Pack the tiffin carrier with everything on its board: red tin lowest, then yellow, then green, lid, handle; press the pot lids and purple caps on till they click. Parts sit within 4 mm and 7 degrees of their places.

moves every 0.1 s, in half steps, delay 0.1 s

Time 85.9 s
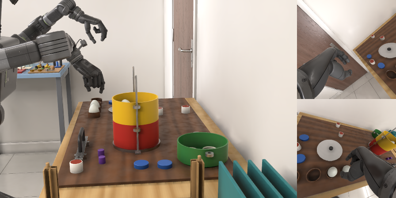C513 R442584648506597523590505457027t515518624i515576626m506543574r490540566l479539560e424531569 L440537721526597497404526509025t515473625i523434625m507433625r490460566l478461559e354523779

R489522530
R495516509
R498510499
R499504497
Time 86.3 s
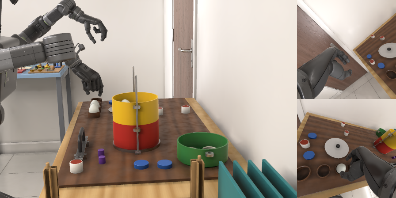C513 R441589652506597524590505458027t515518624i515576626m506543574r490540566l479539560e425532573 L440537720526597497404526509025t515473625i523434625m507433625r490460566l478461559e354523779

hold
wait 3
R497498496
hold
R499504497t500494500i500505500
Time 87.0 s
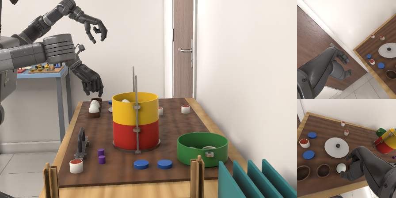C513 R441589652506597524590505458027t515518624i515576626m506543574r490540566l479539560e425532573 L440537721526597497404526509025t515473625i523434625m507433625r490460566l478461559e354523779

R499516497
R498530495
R497540496
R499538497499500497500
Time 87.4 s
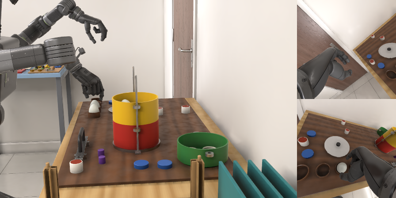C513 R441596652506597524590505458035t515512624i515581625m506543574r490540566l479539560e426536573 L440537721526597497404526509025t515473625i523434625m507433625r490460566l478461559e354523779

R498532499
R496520498
R497510496
R499504497
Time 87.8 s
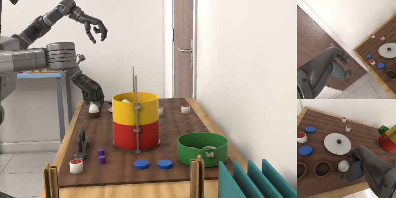C513 R441600651507597524590504458035t515512624i515581625m506543574r490540566l479539560e427539574 L440537721526597497404526509025t515473625i523434625m507433625r490460566l478461559e354523779

hold
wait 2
Rt500506500i500495500
hold
Rt500506500i500495500
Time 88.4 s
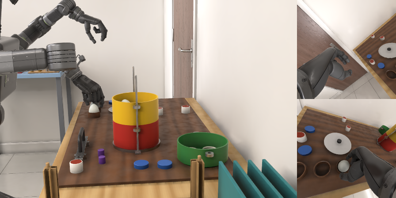C513 R441600651507597524590504458031t515515624i515578626m506543574r490540566l479539560e427539574 L440537721526597497404526509025t515473625i523434625m507433625r490460566l478461559e354523779

Rt500504500i500494500
Rt500504500i500494500
Ri500494500
Rt500504500i500494500
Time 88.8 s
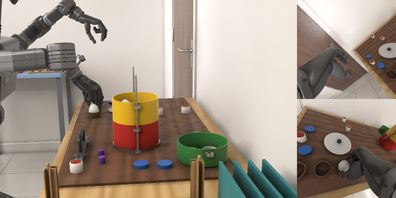C513 R441600651507597524590504458022t515520624i515572626m506543574r490540566l479539560e427539574 L440537721526597497404526509025t515473625i523434625m507433625r490460566l478461559e354523779

Rt500499500i500498500
Rt501504499i501495499m500500499r500500499l500500499
Rt501509499i502491498m500500497r500500497l500500498
Rt501512498i501488497l501500497
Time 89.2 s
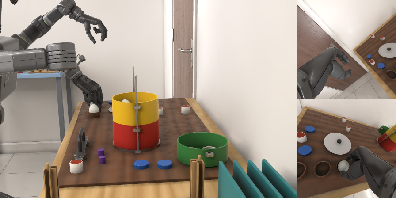C513 R441600651507597524590504458021t515520624i515570626m506543574r490540566l479539559e427539574 L440537721526597497404526509025t515473625i523434625m507433625r490460566l478461559e354523779

Rm500500497r500500497
R498488499t501512497i501488497m500500497r500500497l501501497
R498470499m500500497r500500497
R499448493m500500497r500500497l500500498e493466492
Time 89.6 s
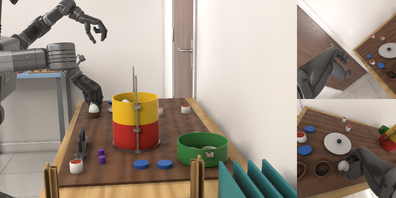C513 R441599652507597524590504458019t515522624i515569625m506543570r490540562l479539556e426538574 L440537721526597497404526509025t515473625i523434625m507433625r490460566l478461559e354523779

R500430482m500500497r500500497l500500498e488454480
R504422459500502500500
R509430428497506501500t500512498m500500497r500501497l500501498
R514436405497506501500
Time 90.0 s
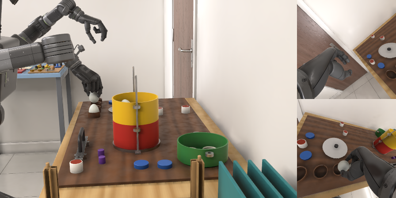C513 R442585646508597523590504457019t515522624i515569625m506543566r490540559l479540553e423530565 L440537721526597497404526509025t515473625i523434625m507433625r490460566l478461559e354523779

R514440397497506501500e453478405
R514442397498506499500m500501498r499501499l500501499e446482409
R513444398498506499500e444484414
R513444398496506500500
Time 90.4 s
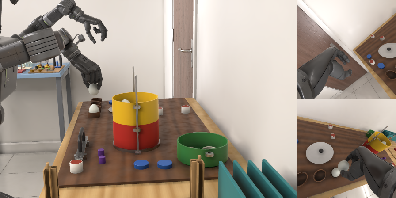C513 R445573626509597522588503453020t515522624i515569625m507544563r490541557l478541552e412526546 L440537720526597497404526509025t515473625i523434625m507433625r490460566l478461559e354523779

R513444398496506500500t501512498r500502499l500501499
R516444397498506499500
R515444399498506499500
R513444398498506499500e435504443
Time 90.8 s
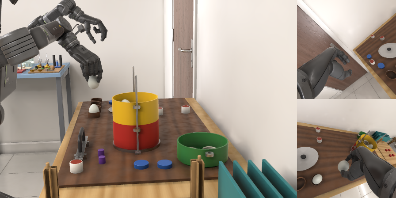C513 R448562605509598520586502449020t515522624i515569625m507544563r490543556l478542551e399527531 L440537720526597497404526509025t515473625i523434625m507433625r490460566l478461559e354523779

R513444398497506501500e439504452
R517446398496506500500e448508461
R526450399496506498500e457510470
R543464405496506498500e468508479
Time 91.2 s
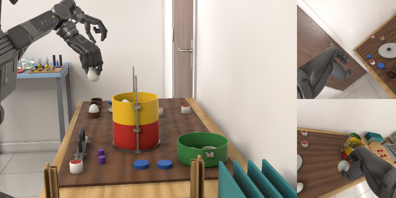C513 R452551584510598517584501446020t515522624i515569625m507544563r490543556l478542551e387528523 L440537720526597497404526509025t515473625i523434625m507433625r490460566l478461559e354523779

R564482416498508499500
R585502432496508500500
R598518452496506498500
R602530465496506498500
